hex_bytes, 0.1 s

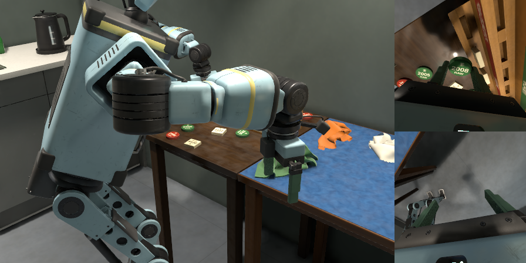R 167 485 763, 0 100 0, 27 0 -96, 110. L 23 595 1597, 13 99 -3, 99 -13 11, 53. Base. Camera 1442, -2 42 91, 100 4 0

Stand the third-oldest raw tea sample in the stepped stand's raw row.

8008008008008008000008158877B37999228CB9E6800800800
